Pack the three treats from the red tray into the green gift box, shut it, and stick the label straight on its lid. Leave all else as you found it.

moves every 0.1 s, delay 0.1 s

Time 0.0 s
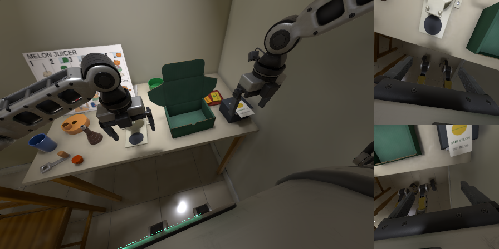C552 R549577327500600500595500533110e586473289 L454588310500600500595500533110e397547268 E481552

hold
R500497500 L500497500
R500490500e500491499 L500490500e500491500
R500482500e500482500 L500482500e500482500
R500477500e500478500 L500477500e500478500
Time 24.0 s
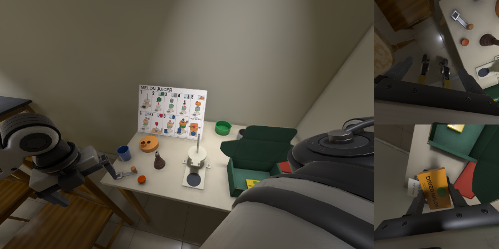C540 R613609306508600496464506593054e607497264 L431593289500600500579500562110e390552231 E462540

R454511504502517502500
R453514508501516502500
R456515509501516502500e506516522
R467513507502512502500
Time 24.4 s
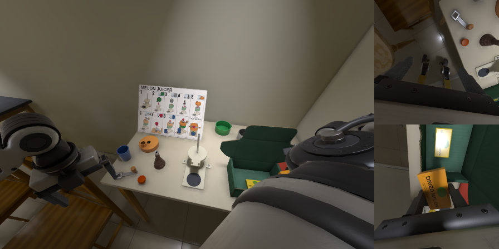C540 R593614308504600497488503599054e608501274 L431593289500600500579500562110e390551231 E462540

R480509504501507501500
R491504502500504500500
R497501501
hold
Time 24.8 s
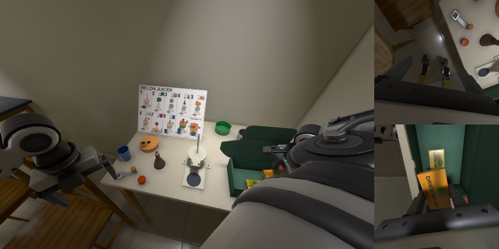C540 R586617310503600498498502600054e609504277 L431593289500600500579500562110e390552230 E462540

R500500500500500501500
R500500500
hold
R499500500
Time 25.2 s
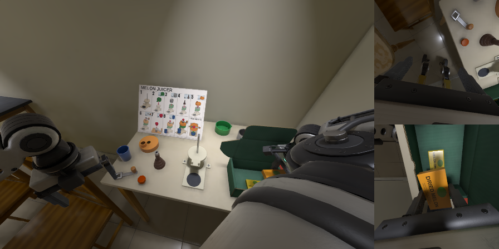C540 R585618310502600498498502600054e609504277 L431593289500600500579500562110e390552230 E462540

R495503501501502500500
R489508503501504500500
R481516504500506501500
R477524505500508501500
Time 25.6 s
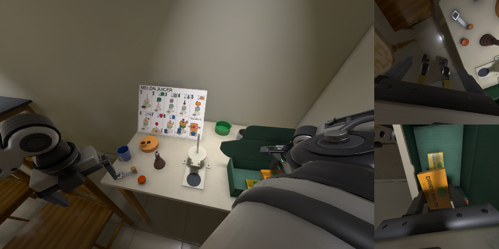C540 R582620311502600499503501600054e609508281 L431593289500600500579500562110e390552231 E462540

R479529505501507500500
R484530504501505500500
R491526502501503501500
R496519500e497516512
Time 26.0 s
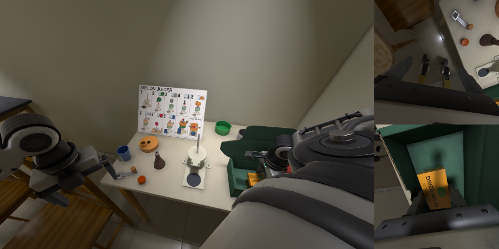C540 R574633313501600500512500599054e608519293 L431593289500600500579500562110e390552230 E462540

R499512500500501500500
R500507500500501500508
R500503500
hold
